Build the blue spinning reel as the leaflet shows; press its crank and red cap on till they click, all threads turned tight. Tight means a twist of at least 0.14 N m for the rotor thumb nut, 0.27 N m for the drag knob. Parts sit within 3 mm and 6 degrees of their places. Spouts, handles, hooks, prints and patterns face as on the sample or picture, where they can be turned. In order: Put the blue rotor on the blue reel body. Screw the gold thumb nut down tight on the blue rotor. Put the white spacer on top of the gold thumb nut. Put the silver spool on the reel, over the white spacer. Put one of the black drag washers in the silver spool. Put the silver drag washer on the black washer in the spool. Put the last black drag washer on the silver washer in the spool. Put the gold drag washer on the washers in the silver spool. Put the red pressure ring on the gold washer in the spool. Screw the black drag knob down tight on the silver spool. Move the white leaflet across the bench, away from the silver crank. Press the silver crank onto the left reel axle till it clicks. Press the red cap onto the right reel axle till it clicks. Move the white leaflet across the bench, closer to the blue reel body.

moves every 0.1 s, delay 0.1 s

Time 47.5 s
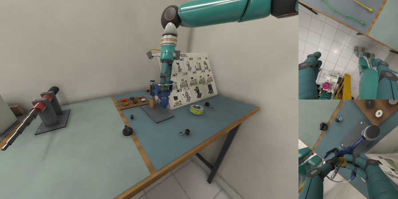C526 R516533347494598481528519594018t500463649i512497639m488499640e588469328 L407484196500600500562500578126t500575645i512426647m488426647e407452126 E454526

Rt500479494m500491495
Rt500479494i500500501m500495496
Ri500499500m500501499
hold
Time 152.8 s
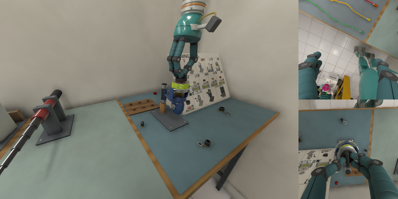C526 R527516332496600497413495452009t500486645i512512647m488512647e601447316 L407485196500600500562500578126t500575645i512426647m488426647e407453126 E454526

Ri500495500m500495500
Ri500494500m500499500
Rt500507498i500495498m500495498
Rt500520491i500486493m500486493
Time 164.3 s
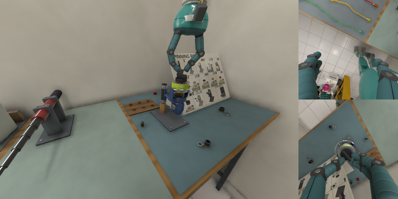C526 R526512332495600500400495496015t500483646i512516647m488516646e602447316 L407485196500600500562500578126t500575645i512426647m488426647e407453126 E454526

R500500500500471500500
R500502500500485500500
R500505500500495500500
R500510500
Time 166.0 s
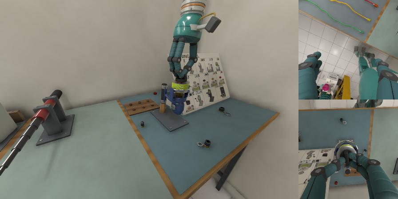C526 R526516332495600497413495452007t500484646i512509647m488509647e602449317 L407485196500600500562500578126t500575645i512426647m488426647e407453126 E454526

Rt500525488i500480491m500483491
Rt500532480i500474486m500475485
hold
R500499500500502500500i500474486
R500499500500511500500t500530481
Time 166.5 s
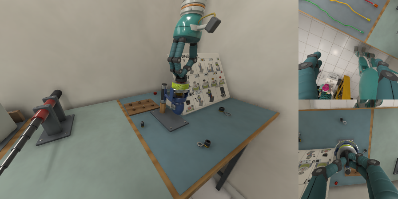C526 R526517332495600497413495452002t500488644i512507646m488508646e602449317 L407484196500600500562500578126t500575645i512426647m488426647e407453126 E454526

R500499500500522500500t500530482m500475486
R500499500500536500500
R500499499500546500500
R500499498500550500500
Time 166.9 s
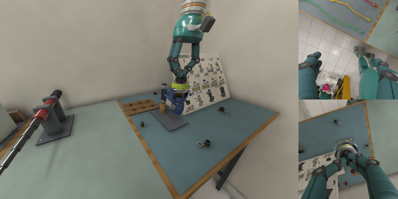C526 R527517332495600499402495483002t500488644i512507646m488508646e602449316 L407484196500600500562500578126t500575645i512426647m488426647e407453126 E454526

R499499498500551500500 L500500499
R499499498499552500500
R498499497499552501500
R497500497500552501500
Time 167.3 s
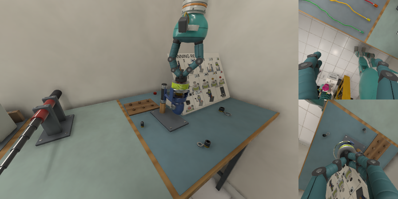C526 R527517333496600503418495557002t500488645i512507646m488508646e602449316 L407484196500600500562500578126t500575645i512426647m488426647e407453125 E454526

R497500497500551500500
R496499497499551500500
R495499498499551501500
R495500498500551501500
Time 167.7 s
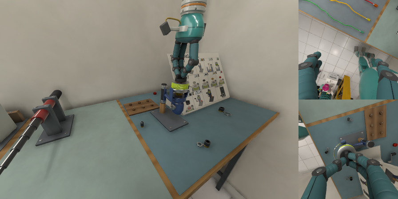C526 R527517332500600506482495598002t500488644i512507646m488508646e601450318 L407484196500600500562500578126t500575645i512426647m488426647e407453126 E454526

R494500498500552501500
R494499499499552501500e493501505
R493499500499549502500t500529482i500473485
R493500500500540501500
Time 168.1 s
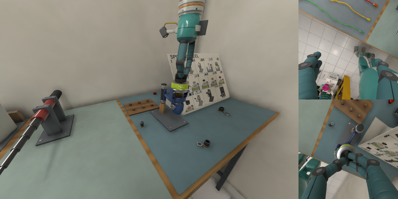C526 R527517332504600504557494582002t500488644i512507646m488508646e598451319 L407484196500600500562500578126t500575645i512426647m488426647e406453126 E454526

R493499501500529501500
R493499501500516501500
hold
hold
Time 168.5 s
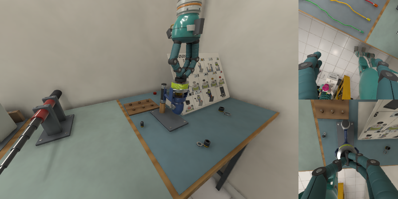C526 R527517332506600502587494549002t500488644i512507646m488508646e597451320 L407484196500600500562500578126t500575645i512426647m488426647e407453126 E454526

Rt500522488i500479489m500480490
R494496502t500508497i500492497m500493497
R494490502t500499500i500501500m500501500
R494484502501498502500t500498500i500502500m500502500
R495485501501489501500t500496500i500501499m500502499
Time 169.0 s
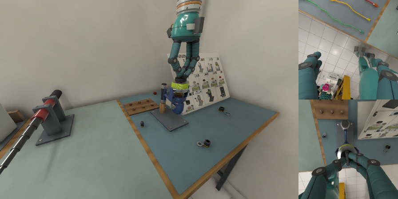C526 R527515332506600502587494548005t500488645i512510648m488510647e597451320 L407484196500600500562500578126t500575645i512426647m488426647e407452126 E454526

R499494499500477500500i500507500m500506500
R501498500500464500500
R501500500500453500500t500499501i500505500
R501501499500449499500
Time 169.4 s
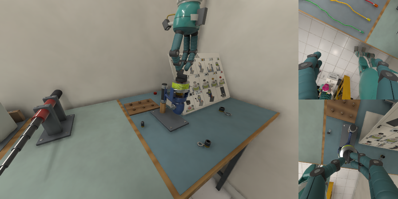C526 R526511332503600504567495574013t500484645i512514647m488514647e598450319 L407484196500600500562500578126t500575645i512426647m488426647e407453126 E454526

R501500499500449499500
R500499500500449500500
R501500500500448500500
R501501500501448500500
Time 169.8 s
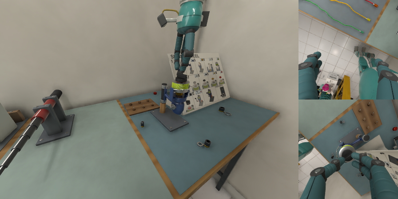C526 R526511332500600505496495600015t500483646i512516647m488516647e600449318 L407484196500600500562500578126t500575645i512426647m488426647e407453126 E454526

R500500501501448500500
R500500501500449500500t500499500
R500500501500449500500
R501500500501448500500
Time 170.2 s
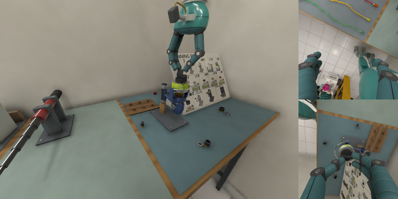C526 R526511332496600504426495568015t500483646i512516647m488516647e602448316 L407484196500600500562500578126t500575645i512426647m488426647e407453126 E454526

R500500501501448500500
R500499501500449499500
R500500501500451499500
R500500500500459500500
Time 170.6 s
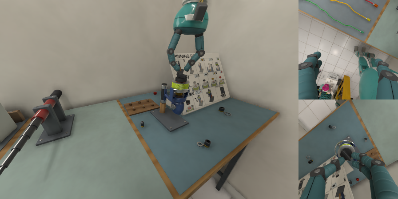C526 R526511332495600500400495496016t500483646i512516647m488516647e602448316 L407484196500600500562500578126t500575645i512426647m488426647e407453126 E454526

R500500500500471500500
R500502500501484500500
R500505500
R500510500
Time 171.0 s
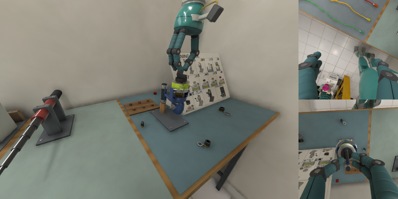C526 R526512332495600498413495452016t500483646i512516647m488516647e602449317 L407484196500600500562500578126t500575645i512426647m488426647e407453126 E454526

R500514500
R500511500
hold
hold
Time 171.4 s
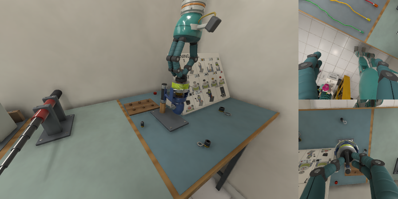C526 R526516332495600498413495451016t500483646i512516647m488516647e602450317 L407484196500600500562500578126t500575645i512426647m488426647e407453126 E454526

hold
hold
hold
R500501500
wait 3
Rt500505500i500495500m500495500
hold
Rt500505500i500495500m500495500
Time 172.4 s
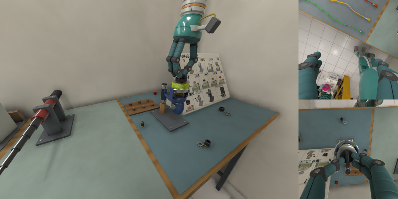C526 R527517332495600498413495452015t500483646i512515647m488515647e602450317 L407484196500600500562500578126t500575645i512426647m488426647e407453126 E454526

Rt500501500i500495500m500495500
Rt500500499i500495500m500495500
Ri500494500m500499500
Rt500508497i500495498m500495498
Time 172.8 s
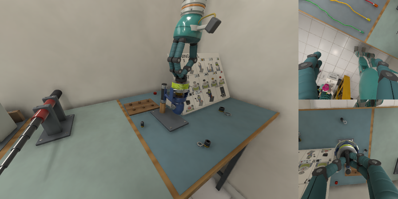C526 R527517332495600498413495452007t500486646i512509647m488510647e602450317 L407484196500600500562500578126t500575645i512426647m488426647e407453126 E454526

Rt500521490i500487493m500486493
Rt500532482i500479487m500477487
Rt500533480i500476486m500475486
Ri500476486
hold
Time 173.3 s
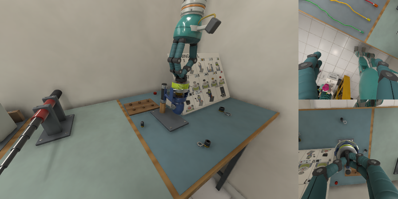C526 R527517332495600498413495452002t500488645i512508646m488508646e602450317 L407484196500600500562500578126t500575645i512426647m488426647e407453126 E454526

R499499500500505500500
R499499500499515500500
R499500500499528500500
R499500499500540500500
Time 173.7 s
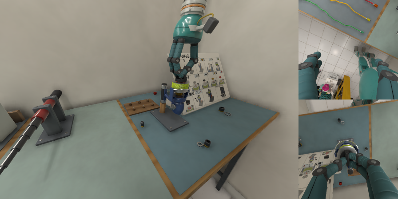C526 R527517332495600498406495466002t500488645i512507646m488508646e602450317 L407484196500600500562500578126t500575645i512426647m488426647e407452126 E454526

R499499499500546500500
R499500499499548501500
R498500498499548501500e500496499
R498500498500549500500
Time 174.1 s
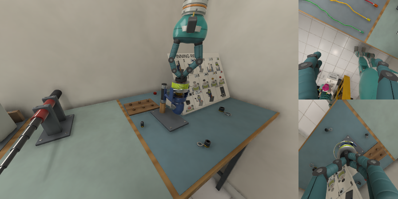C526 R527517333495600502406494533002t500488645i512507646m488509646e602449316 L407484196500600500562500578126t500575645i512426647m488426647e407452126 E454526

R497500498500549500500
R497500498499549501500i500478487m500473485
R496500498499544501500
R496500498499534501500
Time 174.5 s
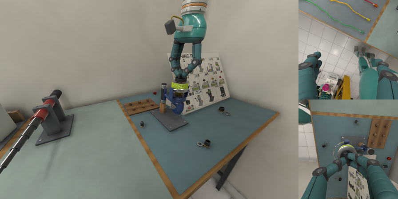C526 R527517333498600505451495587003t500488645i512506646m488511647e601449317 L407484196500600500562500578126t500575645i512426647m488426647e407452126 E454526

R496500498499522501500
R495500498500511501500t500531481i500479488m500471484
hold
hold
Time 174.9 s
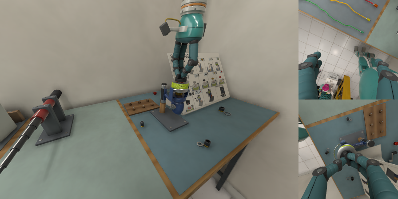C526 R527517332500600506475494597003t500488645i512506646m488511647e601449317 L407484196500600500562500578126t500575645i512426647m488426647e407452126 E454526

Rt500525486i500483491m500475488
Rt500510496i500493497m500490496
Rt500499500i500501500m500501500
Rt500498500i500502500m500502500
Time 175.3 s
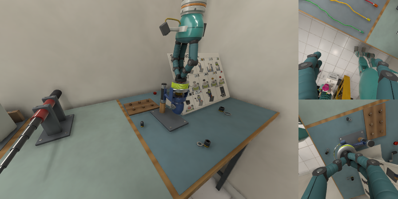C526 R527517332499600506476494597004t500488645i512506646m488512647e601449317 L407484196500600500562500578126t500575645i512426647m488426647e407452126 E454526

R496500499t500497500i500503500m500503500
Rt500497500i500504500m500504500
Rt500491500i500512500m500508500
Rt500489500
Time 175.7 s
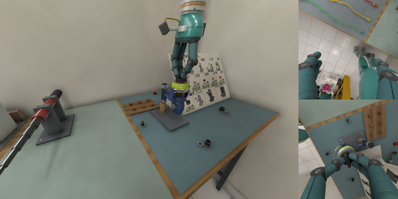C526 R526517332499600506476494597012t500484645i512510646m488516647e601449318 L407484196500600500562500578126t500575645i512426647m488426647e407452126 E454526

Rt500490500i500509500
Rt500497500
R500500500500499500500t500502500
R500500500500493500500t500504500
